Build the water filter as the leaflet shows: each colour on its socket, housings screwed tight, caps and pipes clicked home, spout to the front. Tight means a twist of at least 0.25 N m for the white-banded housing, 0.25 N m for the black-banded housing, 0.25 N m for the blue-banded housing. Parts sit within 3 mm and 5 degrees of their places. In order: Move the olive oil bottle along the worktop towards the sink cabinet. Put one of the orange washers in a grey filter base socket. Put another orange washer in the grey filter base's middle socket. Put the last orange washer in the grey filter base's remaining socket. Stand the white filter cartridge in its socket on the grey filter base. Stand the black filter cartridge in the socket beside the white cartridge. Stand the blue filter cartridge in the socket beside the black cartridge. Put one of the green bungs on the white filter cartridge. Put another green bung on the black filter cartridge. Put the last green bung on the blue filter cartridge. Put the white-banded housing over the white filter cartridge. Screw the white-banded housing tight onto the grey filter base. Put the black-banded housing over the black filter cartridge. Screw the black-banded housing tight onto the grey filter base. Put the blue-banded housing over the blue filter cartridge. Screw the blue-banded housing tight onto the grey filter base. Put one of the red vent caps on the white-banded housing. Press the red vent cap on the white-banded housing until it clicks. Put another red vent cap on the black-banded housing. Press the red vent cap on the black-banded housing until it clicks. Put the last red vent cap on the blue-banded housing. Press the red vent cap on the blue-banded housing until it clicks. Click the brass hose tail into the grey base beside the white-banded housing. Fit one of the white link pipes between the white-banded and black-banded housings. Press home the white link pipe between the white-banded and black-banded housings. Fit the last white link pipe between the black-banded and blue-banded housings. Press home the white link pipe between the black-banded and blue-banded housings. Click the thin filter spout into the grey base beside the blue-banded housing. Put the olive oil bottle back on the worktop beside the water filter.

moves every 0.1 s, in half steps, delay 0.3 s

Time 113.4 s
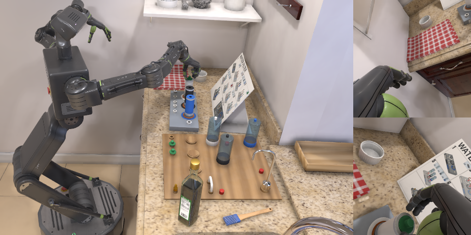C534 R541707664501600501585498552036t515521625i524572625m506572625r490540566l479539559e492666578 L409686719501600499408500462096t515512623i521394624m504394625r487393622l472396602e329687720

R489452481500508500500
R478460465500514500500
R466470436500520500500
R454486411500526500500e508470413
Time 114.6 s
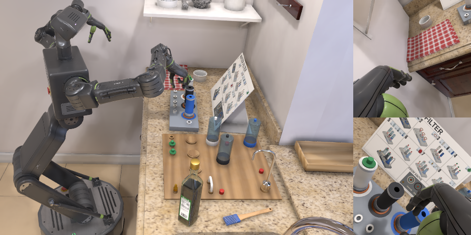C534 R523704620502600501600498509036t515521625i524572625m506572625r490540566l479540559e492658539 L409686719501600499408500462096t515512623i521394624m504394625r487393622l472396602e329687720

R484548381500532502500e472530414
R488550379498532502500
R494548382498530502500
R498548386500530500500
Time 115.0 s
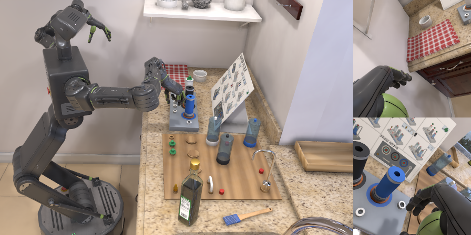C534 R518712597501600502599499488036t515521625i524572625m506572625r490540566l479540559e488662525 L409686719501600499408500462096t515512623i521394624m504394625r487393622l472396602e329687720

R503548392500530500500
R505544403498528502500
R507538427498520502500
R505528456500512500500
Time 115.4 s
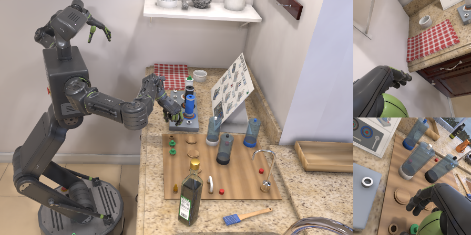C534 R518725569501600502593500463036t515521625i524572625m506572625r490540566l479540559e477672503 L409686719501600499408500462096t515512623i521394624m504394625r487393622l472396602e329687720

R503514480500508500500
R502504496
Re502492502
hold
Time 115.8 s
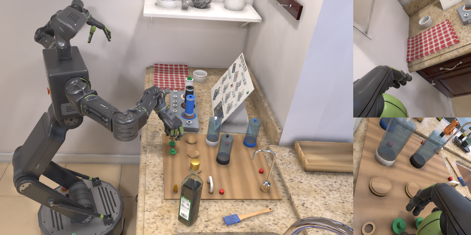C534 R519731558500600502588501452036t515521625i524572625m506572625r490540566l479540559e472676497 L408686719501600499408500462096t515512623i521394624m504394625r487393622l472396602e329687720

hold
R500514500498498498500t500506500i500495500m500495500
R500528500
R500532500t500505500i500494500m500495500
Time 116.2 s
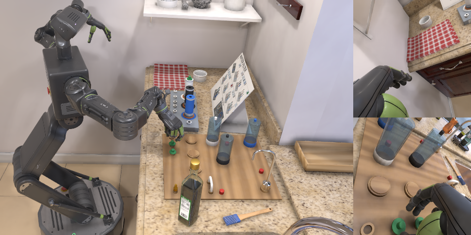C534 R519731558500600501588500452036t515521625i524572625m506572625r490540566l479540559e472675497 L409686719501600499408500462096t515512623i521394624m504394625r487393622l472396602e329687720

R500528500t500505500i500494500m500495500
R500514500t500505500i500494500m500495500
Rt500505500i500494500m500495500
Rt500505500i500494500m500495500
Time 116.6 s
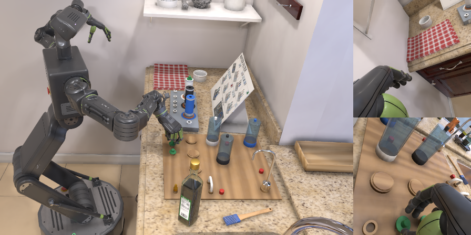C534 R519738558501600500588499453023t515528625i524566626m506566625r490540566l479540559e473677498 L409686719501600499408500462096t515512623i521394624m504394625r487393622l472396602e329687720

Rt500505500i500494500m500495500
Rt500505500i500494500m500495500
Rt500505500i500494500m500495500
Rt500503499i499498499m500499499
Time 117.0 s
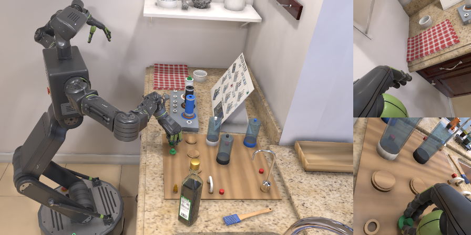C534 R519738558501600500588499453010t515534625i524558626m506559626r490540566l479540559e473677498 L408686719501600499408500462096t515512623i521394624m504394625r487393622l472396602e329687720

Rt500509497i499496498m500497498r500500499l500500499
Rt501515494i498495497m500495497r500500497l500500497
Rt502516494i498493497m499493497
Rr500500497
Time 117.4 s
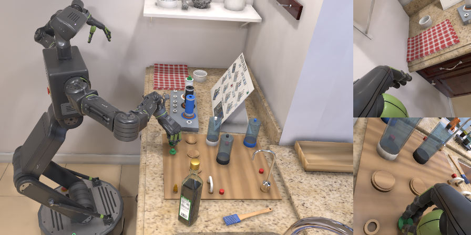C534 R519738558501600500588499453007t515535625i524556626m506558625r490540566l479540559e473677498 L408686719501600499408500462096t515512623i521394624m504394625r487393622l472396602e329687720

R500500498t502514495r500500497l501501498
R500496498m500494497l501501498
R500476498t501514495r500500497l500501498
R502454502500498500500
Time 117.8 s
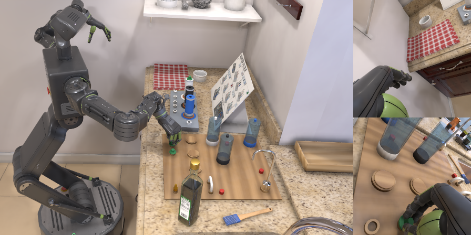C534 R519738558501600500588499453005t515536624i524556625m505557625r490540562l479540556e473677498 L408686719501600499408500462096t515512623i521394624m504394625r487393622l472396602e329687720

R505438516500494500500r500501497l500500498
R508428534500490500500
R514424557500486500500r500501498l500501498e529460536
R519424577500482500500
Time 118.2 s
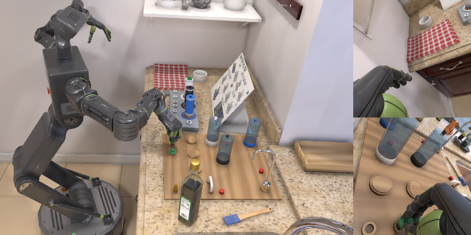C534 R519729559501600500589499454005t515536624i524556625m506557625r490540559l479541554e473675498 L408686719501600499408500462096t515512623i521394624m504394625r487393622l472396602e329687720

R524428591500482500500r499501498l500501498
R527434598500482500500
R527442602500482500500
R527448602500482500500e534462586
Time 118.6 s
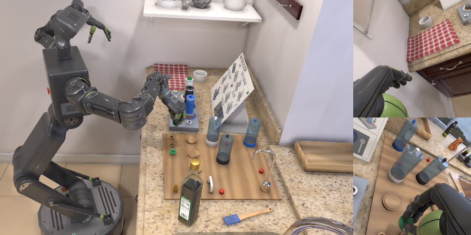C534 R523713575501600501594499466005t515536624i524556625m506557625r490541557l478542552e481666509 L408686719501600499408500462096t515512623i521394624m504394625r487393622l472396602e329687720

R527452602502482500500e528466588
R527456604502484500500e522470591
R527464606500484498500
R528470608500482498500
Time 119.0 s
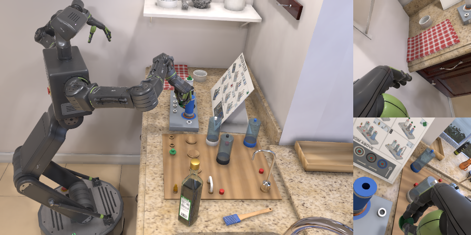C534 R529701598500600500598500479005t515536624i524556625m506557625r490542556l478542551e489658528 L409686719501600499408500462096t515512623i521394624m504394625r487393622l472396602e329687720

R528480608502482500500
R527492606502482500500
R522506589502486498500e502504582
R517520565502488498500
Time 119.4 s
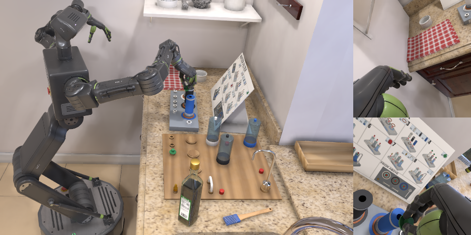C534 R535695623500600500600500492005t515536624i524556625m506557625r490542556l478542551e492655550 L409686719501600499408500462096t515512623i521394624m504394625r487393622l472396602e329687720

R511528539502490498500
R505532518502494498500
R502520504
hold
